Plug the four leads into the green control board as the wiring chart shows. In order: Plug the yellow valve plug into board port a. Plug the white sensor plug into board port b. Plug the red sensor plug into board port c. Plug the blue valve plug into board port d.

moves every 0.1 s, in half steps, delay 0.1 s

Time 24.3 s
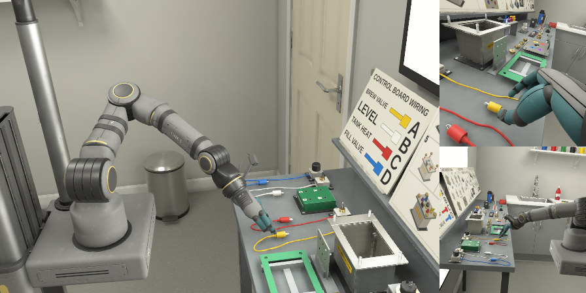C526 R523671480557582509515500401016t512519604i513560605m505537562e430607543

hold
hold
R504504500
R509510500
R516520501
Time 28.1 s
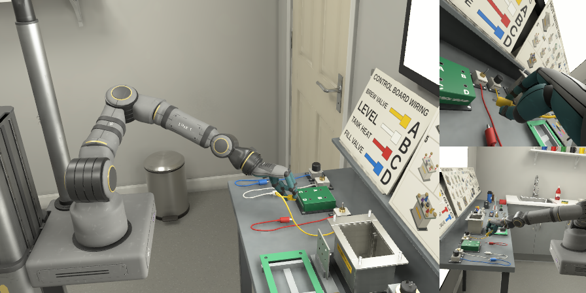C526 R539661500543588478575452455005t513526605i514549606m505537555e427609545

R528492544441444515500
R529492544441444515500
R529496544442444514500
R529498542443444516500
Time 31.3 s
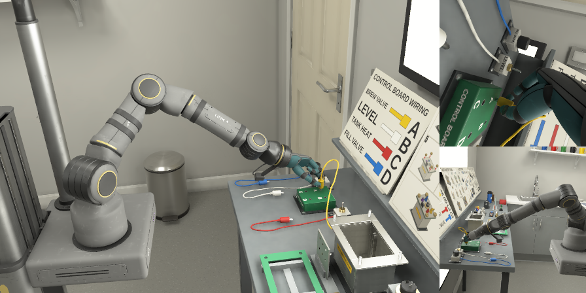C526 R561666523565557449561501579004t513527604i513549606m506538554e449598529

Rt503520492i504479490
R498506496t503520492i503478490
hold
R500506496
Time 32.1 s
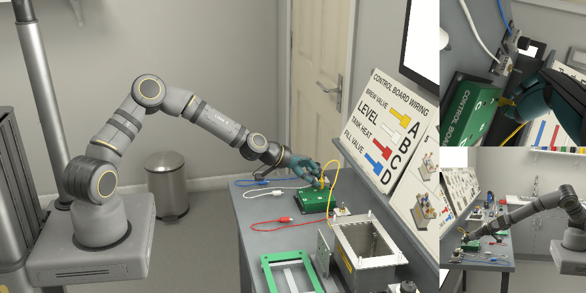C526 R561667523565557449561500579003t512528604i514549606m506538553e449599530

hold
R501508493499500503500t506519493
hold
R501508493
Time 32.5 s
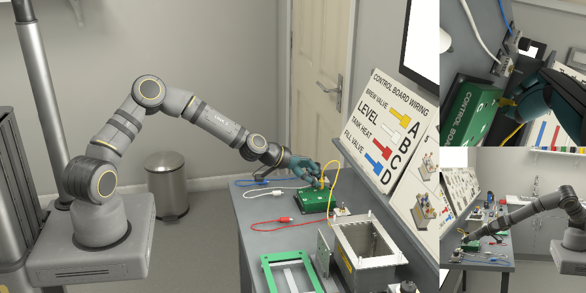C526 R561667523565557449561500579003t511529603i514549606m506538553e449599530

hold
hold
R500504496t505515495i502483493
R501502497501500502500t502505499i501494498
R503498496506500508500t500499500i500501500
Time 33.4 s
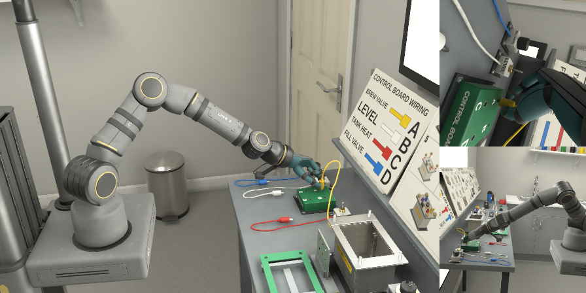C526 R561667523561563452561501579006t511526604i514552606m506538553e452594523

R504484498514500516500t500497500e512480461
R503486496514500516500t501499500i500503500m500499503e509488472
R505486496516500519500i499501499m500499506e508496485
R503484492522500527500m500499506e509510505
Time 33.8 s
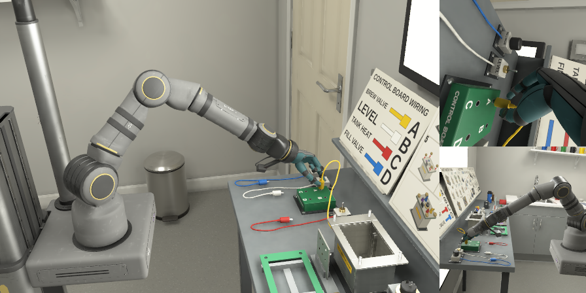C526 R562665523555572458561500579011t511523604i514555606m506537554e454590515

R504482489527500538500t501500501m500500505e512524516
R501482488529502542500m500499503e522534518
R503484492530502541500m500500502e530538508
R501490493523502529500m500500502e528530502
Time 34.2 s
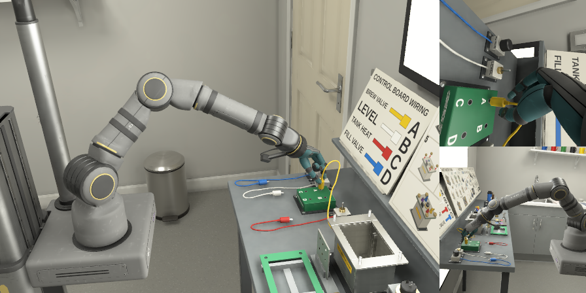C526 R562663522539587470561500579010t512523605i513556605m506536561e456593517

R502494495515500517500
R501498497505500506500
hold
hold
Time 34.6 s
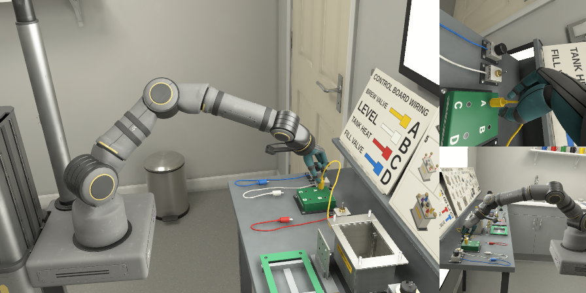C526 R562661522527594479561500579010t512523605i513556605m506536562e460597517

Rt500502500i499501501
R500500500t501506500i500497501
R501502502t500506500i500495500
Rt500506500i501493500e500508509
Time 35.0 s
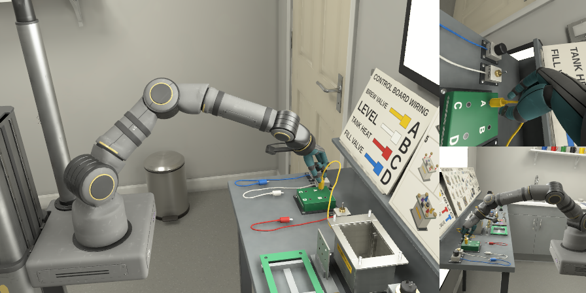C526 R562662522527594479562500579007t513527605i513555606m506536562e460597517

R500502500t500501499i500495499
R499504498t501507498i501492498m500500499e498512514
R499506498t500502500i500497500m499500500e499510512
R498510496t500506498i501494498m500500499e500512513
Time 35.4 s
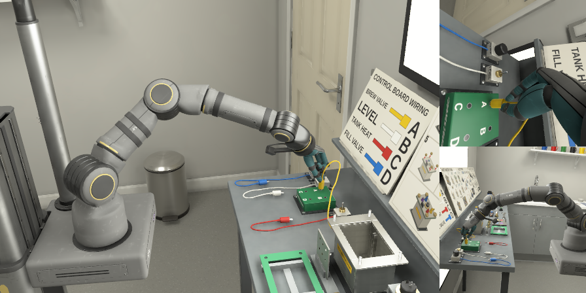C526 R562662522527594479562500579000t513532604i514547605m506536562e460598518

R498514496t501512495i502488495m500500498e501512511
R500520496t501513495i502487495m500500497e502514510
R500524496t502515494i503484493e503516512
R500528496t503517493i504482492m500500497e503518512
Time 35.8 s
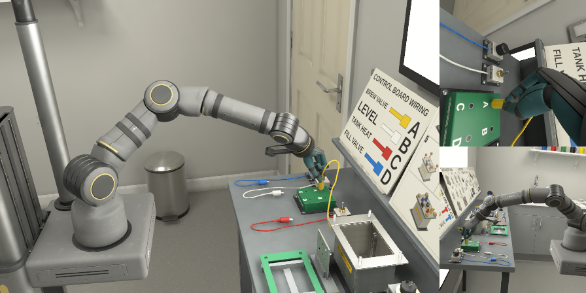C526 R562663522528594479562499579000t512534603i514546605m505536560e460600520

R500526496t502515493i503483492e503518512
R500524496t502513495i503485494m500500497
Rt502511496i503487495
R499514498t501510496i501488495m500500497
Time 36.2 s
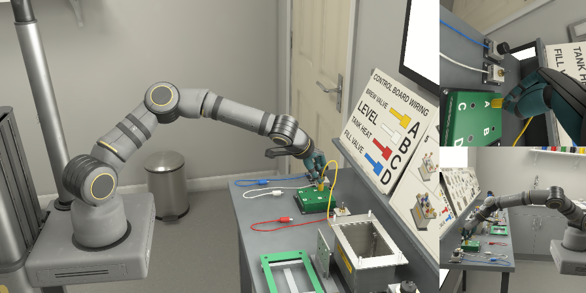C526 R562664522528594479562499579000t514534603i516546605m505536557e460602522

R497504499t500510497i499490496
R499500498t500509497i499491496m500500498
Rt500508497m500501498
Rt501506498i501492497
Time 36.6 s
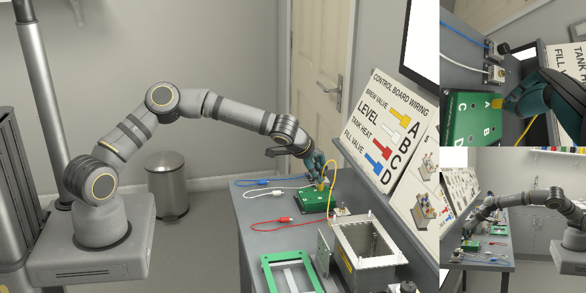C526 R562664522527594479561500579000t513534604i514546605m505537554e460602522

Rt501503499i501496499m500501500
Rt500502499i500497499m500500502
Rt500501500i500497499
R501498497t500498500i500501500
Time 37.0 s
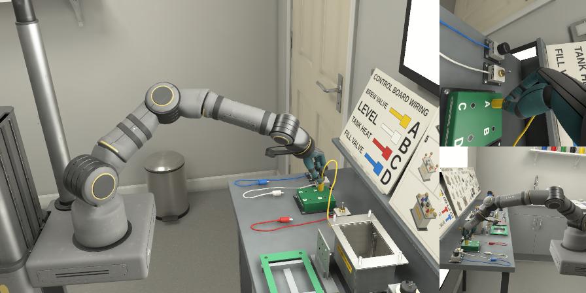C526 R562664522527594479561500579000t513534604i514546605m505537554e460602522

R499496498t500491501i499508501m500501503
R498488501t500487500i499512500m500499506
R491478504t500489500i499511500m500499504
R474462510t500493500m500501503
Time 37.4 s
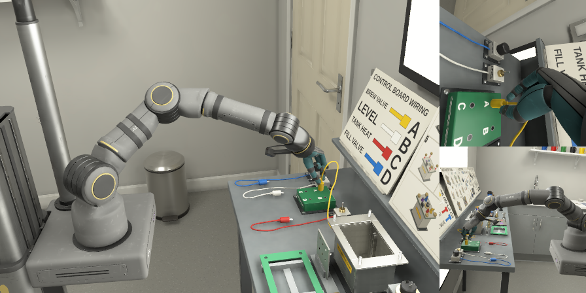C526 R561663522527594479562500579009t513525604i513554605m505537559e460602522

R453450513499494498500m500500502
R422452517498478492500m500500502
R396466518495460485500e413414484
R383494515492444479500m500500501
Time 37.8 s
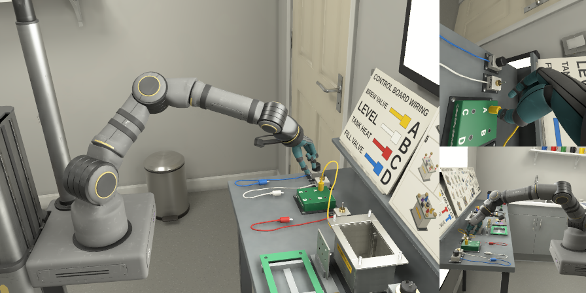C526 R552655525531593480556499583016t513520604i513559605m505537561e452595524

R385518510492434477500
R397542507491428476500
R408556506493430477500
R431570504493444481500
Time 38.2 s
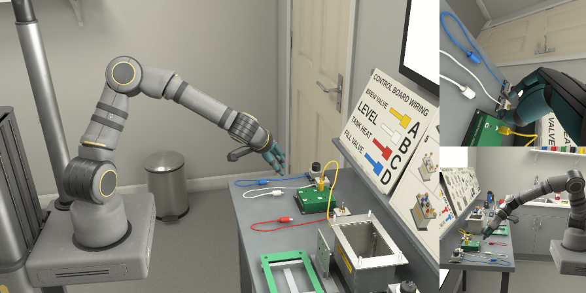C526 R533658528550586492520498598016t513520604i513559605m505537562e439582517

R455574503496460486500
R483564501497478493500e528522513
R498546501
R504524498
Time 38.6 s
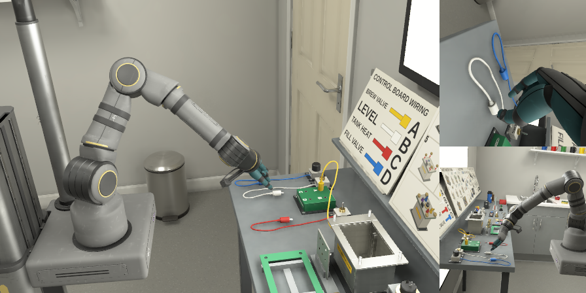C526 R526670529558582502496500600016t513520604i513559605m505537562e441583517

hold
hold
hold
R505502497
R508508498
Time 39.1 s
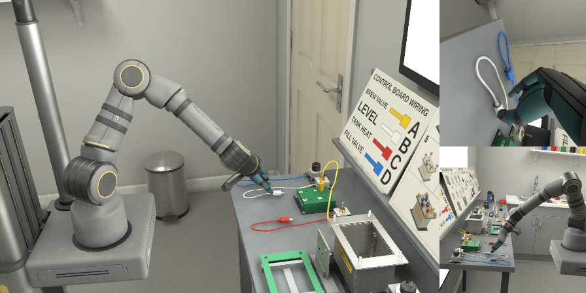C526 R527672529558582502496500600016t513520604i513559605m505537562e443584518

R515518499
R518524500
R518524500
R513518498
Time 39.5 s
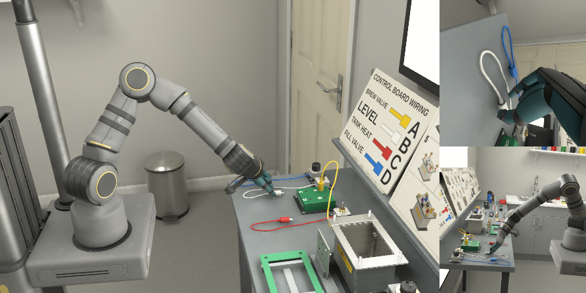C526 R529675529557582502496500600016t513520604i513559605m505537562e446587519

R507510497
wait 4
R500502500
hold
hold
hold
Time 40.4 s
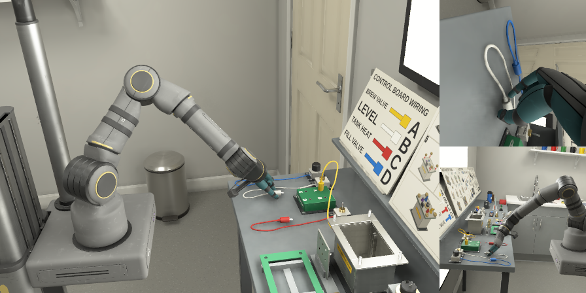C526 R530677529558582502496500600016t512519604i512559605m505537562e448589520

Rt500505500i500495500
hold
Ri500495500
Rt501504500i501494500
Rt501504500i501494500
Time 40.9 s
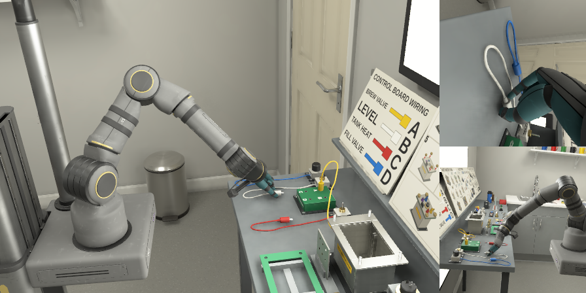C526 R530677529558582502496500600010t512524604i512556606m505537562e448589521

Rt500504500i501493500
Rt500504500i501493499
Rt500504500i501492499
Rt500503499i501493498
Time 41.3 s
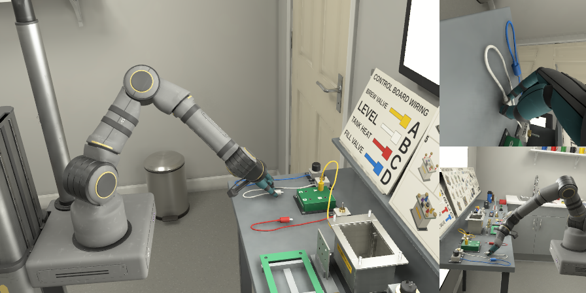C526 R530677530558582502496500600005t513527605i513552606m505537562e448589520

Rt501507498i502490497m500500498
Rt501511496i502487495m500500497
hold
R502496495t501512496i502487495m500500497
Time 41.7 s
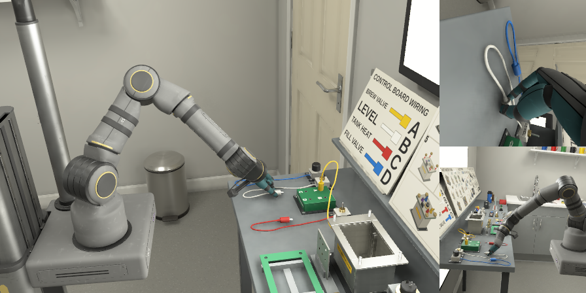C526 R530677530558582502496500600003t513528604i513550606m505537560e448589520

R504486494i502487496
R508468489506506504500m500500497
R516450483515514508500t501508498i502491497
R525442473529528515500t501505499i501493498m500500497
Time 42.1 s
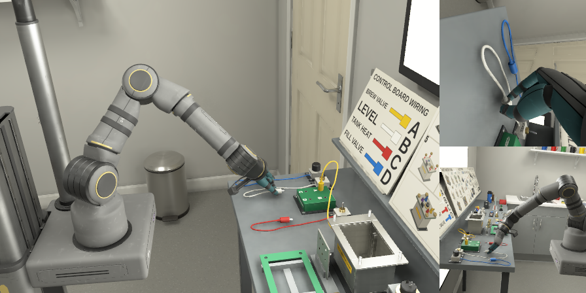C526 R531674529557582503498498600003t513528604i513550606m506537557e447588520

R529448468541542521500
R531460468550550525500t501507498m500500499e515498484
R532468469553554528500i501494498m500500501
R530476470553556528500e516508497
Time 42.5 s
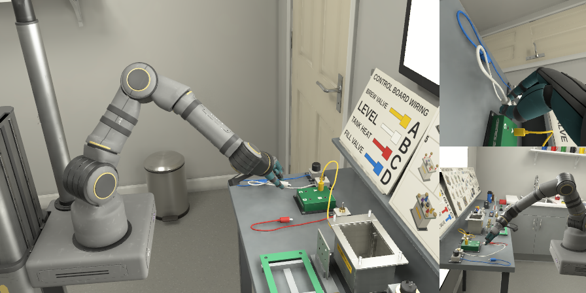C526 R535666524548587511524476594004t513527605i513550606m506537555e448586516

R530478470553556528500e513508498
R528482471553556528500e512508501
R528484471555556527500e512512506
R527488474555556527500e508508503
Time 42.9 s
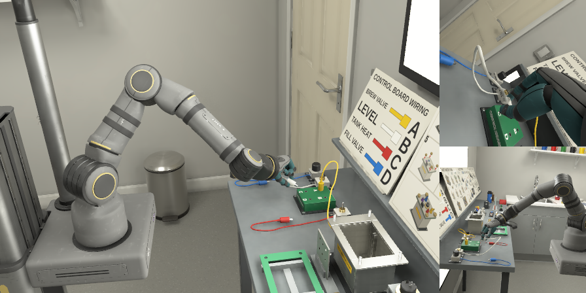C526 R540662519538589525558456569004t513527604i513550606m506537556e451587515

R527490474555556527500e506506499
R527490474553554528500e504506505
R527492474553554528500e503504505
R528494476552556526500e500502504
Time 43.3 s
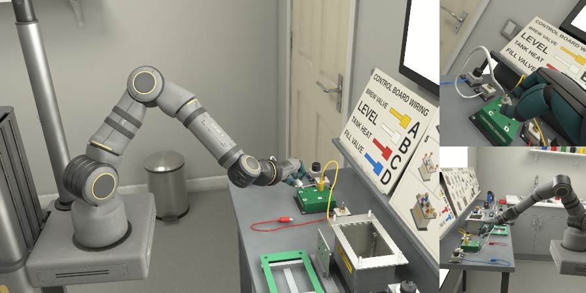C526 R545660515535584542583452529004t513527604i513550606m506537556e452589515

R529496477553556528500e499506507
R529498477553556528500e498504505
R531500477553556528500e498508510
R533502480552556526500e500506509
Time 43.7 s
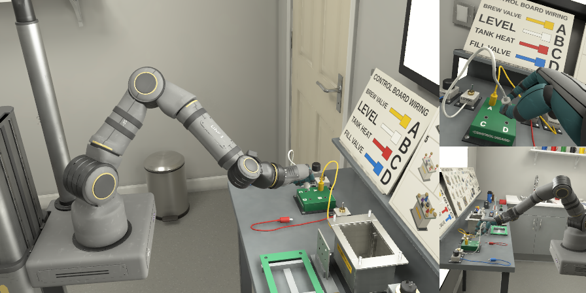C526 R550659512538574556592465485004t513527604i513550606m506537556e452589517

R535504481552556526500e503506505
R539510488550550525500e510514511
R544520495543544522500e517530518
R544526504529532515500e521540526
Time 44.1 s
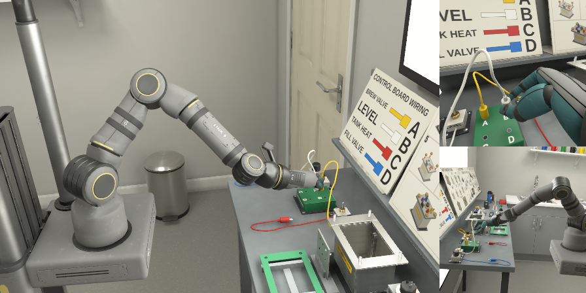C526 R557660509546562563585490448004t513527604i513550606m506537556e453591517

R536526510515518508500e520536519
R522518509
hold
R503504501t500506499i501492498
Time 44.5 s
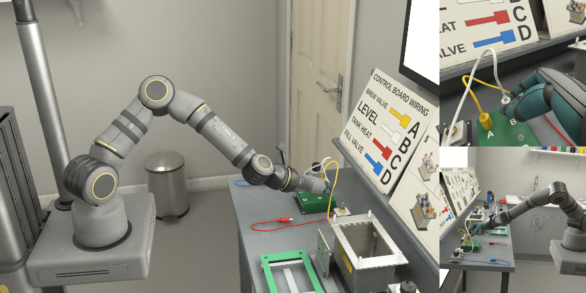C526 R563664511550558564579500439004t513527604i513550606m506537556e456597521

hold
hold
hold
hold
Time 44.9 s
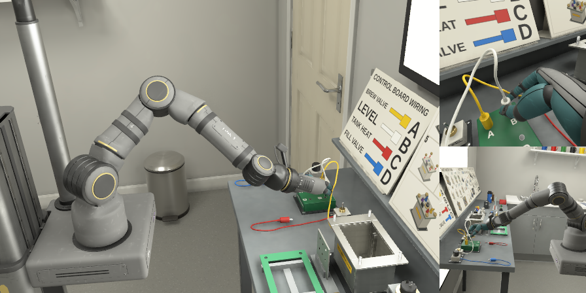C526 R563664511550558564579500438004t513527605i513550606m506537556e457597521

R501500497503502501500t501508498i502491498
R502502495505504502500
R502506495i501491497m500500499
R501510497504502503500t501509498i501490497
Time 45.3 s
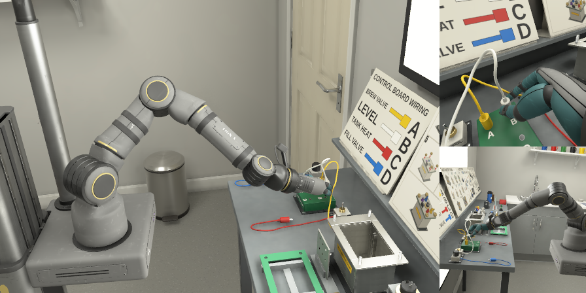C526 R563664511551557564578501437004t513526605i514549606m506537556e457597521

R499512498501500502500
R500510500
Rt500510497i501490497
Rt500512497i501488496m500500499
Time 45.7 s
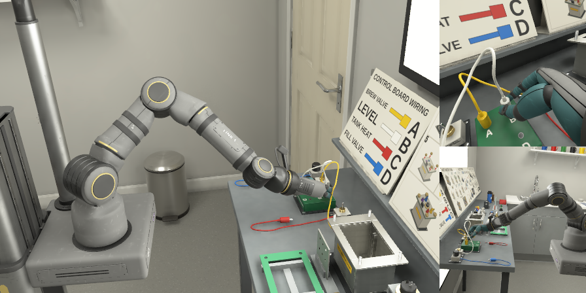C526 R563666511551557565578502437004t513526605i514549606m506537555e458598521

Rt500513496i502487495m500500498
Rt500514496i502485495
Rt501516495i503484494
Rt501519493i504481492
Rt502524491i505476489
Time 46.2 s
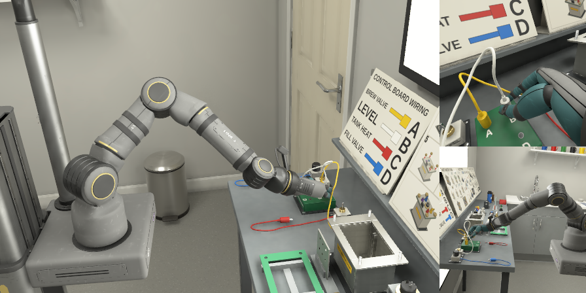C526 R563666511551557565578502437004t513527605i513548606m506537553e458598521

R499504498t502525490
hold
Rm500501499
R500506500
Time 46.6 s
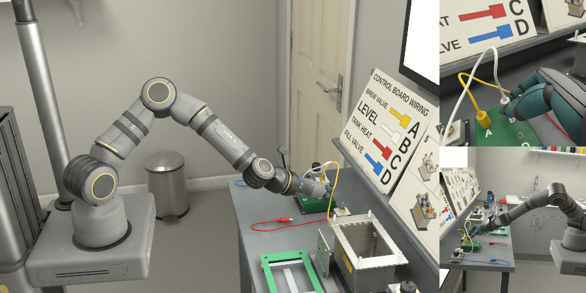C526 R563666510551557565578502437003t514527605i513548606m506537553e458598521

R500508500
R500512500
R501512502e502516513
R501512502
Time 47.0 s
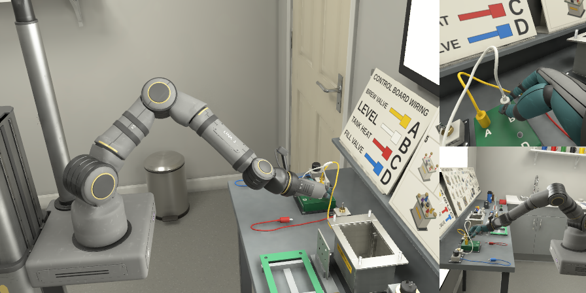C526 R563667510551557565578502437003t514527605i513548606m506538552e458598521

hold
hold
R500504500
R502500499498498501500t500518494i503483493m500499502
R502498499491494504500t499505498i501497498m500499503
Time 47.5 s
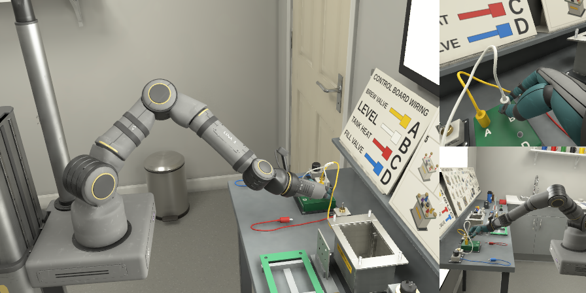C526 R563667510551557565578502437003t515527605i513548606m506538552e458600522

R502494499482488509500t498497499i499506499m500499508
R504486503469476515500t498495499i499507499m500499505e501484484
R506478504457466521500i499507499e502486486
R507470506445456524500t499497500i500504500m499500502e503492488
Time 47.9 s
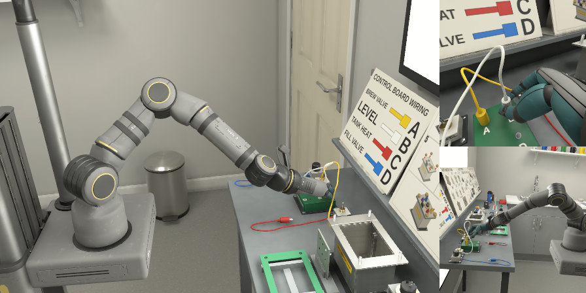C526 R563666511544565562582500442007t513525604i513553605m506537559e458598521

R507470506439454526500t500499500i500501500
R505476502441458526500m500500502
R503484501451466523500i500499500m500500502
R500492500469478515500
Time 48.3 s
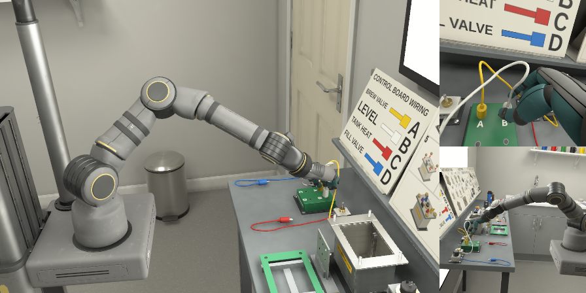C526 R563662511518588545594498466012t513522604i513557605m505537561e459598519

R500496500
Rt500501500
hold
hold
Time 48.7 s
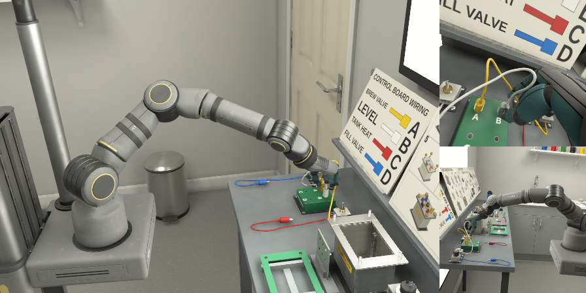C526 R563661511508594534597500476011t513523604i513556605m505536562e460600520

R499502498t500504500i500496500
R499504498
R501504497i500496500
R501504497t500503500i500495500
R501504497t500503500
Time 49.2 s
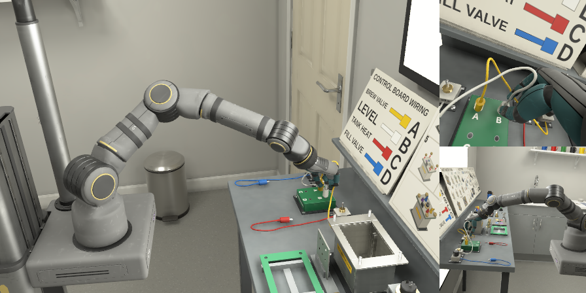C526 R563662511508594534597500476006t513526604i513553605m505536562e460600520

R500506500t500503500i501496500
R500510500t500503500
R500514500t500501500i500497499
R500518500t500506498i501492497m500500498
